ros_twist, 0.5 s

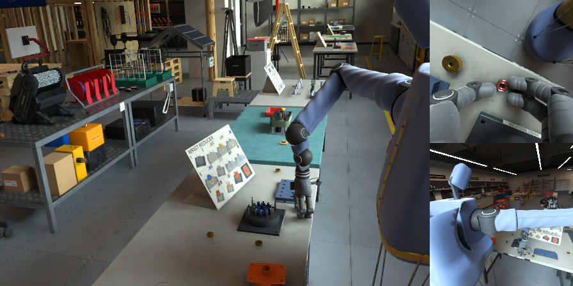R 439 -381 2, 1 0 -100, -41 91 -1, 18, tips 0 -20 159, 15 20 160, -15 20 160. Base. Camera 282 1134 871, 31 -89 -33, -95 -31 -5

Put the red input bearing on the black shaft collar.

twist: {linear: {x: 0.000, y: 0.000, z: 0.000}, angular: {x: 0.00, y: 0.00, z: 0.00}}
gripper: {position: 0.015}
thumb: {thumb_x: 0.000, thumb_y: -0.006, thumb_z: 0.001}
index: {index_x: 0.000, index_y: 0.000, index_z: 0.001}
middle: {middle_x: 0.000, middle_y: -0.017, middle_z: 0.000}
cmd_vel: {linear: {x: 0.000, y: 0.000}, angular: {z: 0.000}}
